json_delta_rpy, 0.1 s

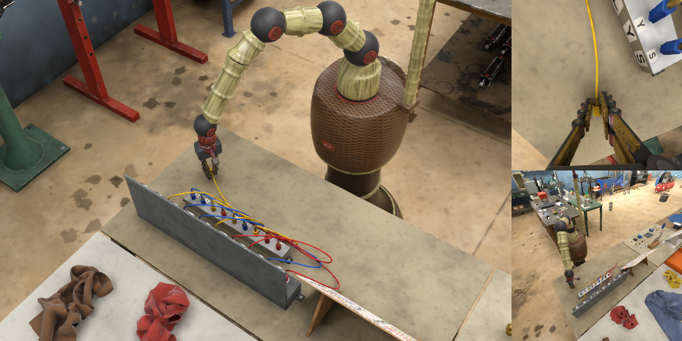R 599 -253 35, -4 -9 -100, 93 -37 0, 17. Base. Camera 1506 978 1792, -44 -48 -76, -69 72 -6

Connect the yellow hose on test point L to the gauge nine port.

{"arm": {"position": {"x": 4.0, "y": -3.4, "z": 21.3}, "rotation": {"roll": 2.1, "pitch": -1.2, "yaw": 0.0}, "grip": 0.00}}
